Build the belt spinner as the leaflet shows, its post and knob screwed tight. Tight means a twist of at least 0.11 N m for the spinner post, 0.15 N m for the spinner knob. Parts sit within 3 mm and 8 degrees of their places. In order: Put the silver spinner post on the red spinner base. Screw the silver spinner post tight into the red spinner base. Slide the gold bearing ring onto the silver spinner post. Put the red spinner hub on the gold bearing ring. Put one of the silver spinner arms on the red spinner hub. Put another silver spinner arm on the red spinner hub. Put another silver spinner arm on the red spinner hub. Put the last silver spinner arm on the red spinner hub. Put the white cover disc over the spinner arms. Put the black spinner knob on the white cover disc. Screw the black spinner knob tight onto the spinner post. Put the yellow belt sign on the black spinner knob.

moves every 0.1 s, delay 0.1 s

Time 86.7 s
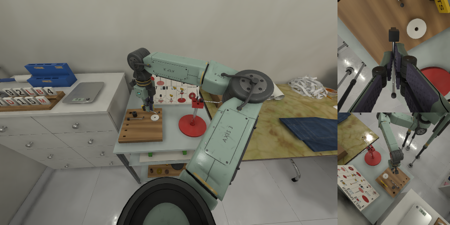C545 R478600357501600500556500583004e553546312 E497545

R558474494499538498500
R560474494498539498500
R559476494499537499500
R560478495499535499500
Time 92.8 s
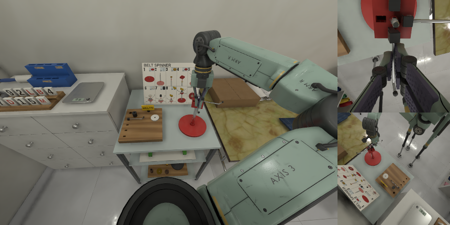C545 R536587351505599489598493480004e574537278 E497545

R500500501
R500497501499500500500
R499497501498502499500
R498497500497504498500
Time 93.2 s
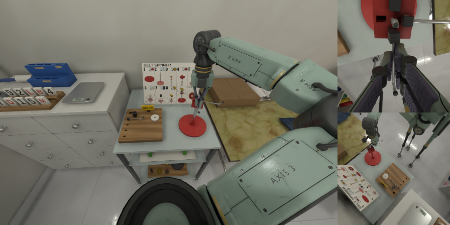C546 R536587351505599489598493480004e574537278 E497545

hold
R500500500
R500504500
R500507500
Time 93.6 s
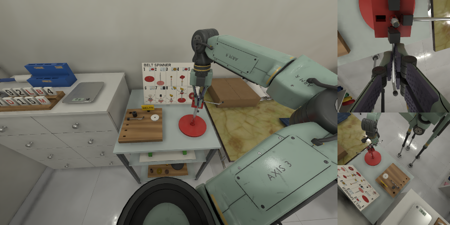C545 R536586351507599486597490477004e573536280 E497545

R500506500500501500500
hold
hold
hold
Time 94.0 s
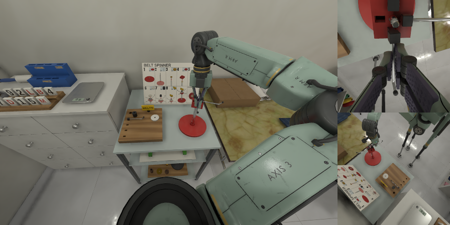C545 R536587351507599487597490476004e573536280 E497545

R499500501499500499500
R499496502499501498500
hold
hold
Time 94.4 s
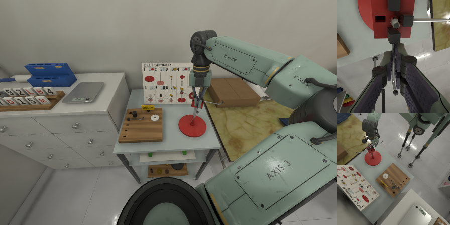C546 R536587351508599486596489475004e572535280 E497545

R500503499
R500507500
R500506500
hold
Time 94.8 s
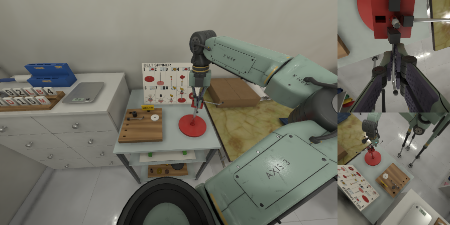C545 R536587351508599486596488475004e572535281 E497545

hold
hold
R500500501499501500500
R500496501499502500500
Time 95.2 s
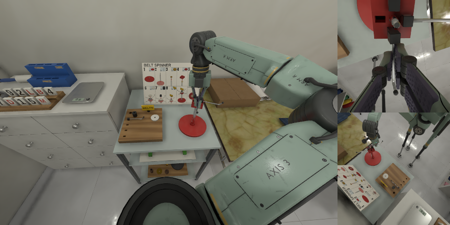C545 R536587351509599486596488475004e572535281 E497545

R500496500
R500498499
R501503500
R501507500
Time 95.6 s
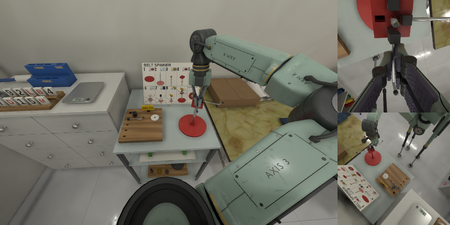C545 R536586351508599485596488473004e572535281 E497545

R500506500
hold
hold
R500498501
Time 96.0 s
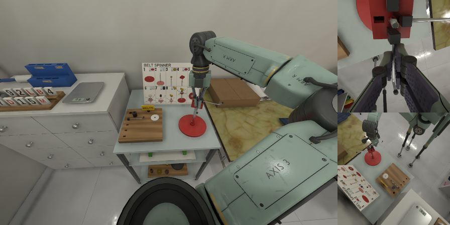C545 R536588351509599486596488473004e572535281 E497545

R500493501
R500493500
hold
hold
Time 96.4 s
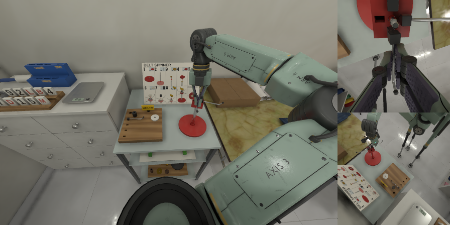C545 R536586351508599485596488473004e572535281 E497545

hold
R499500501498500497500
R499500501496501493500
R499500501494501491500
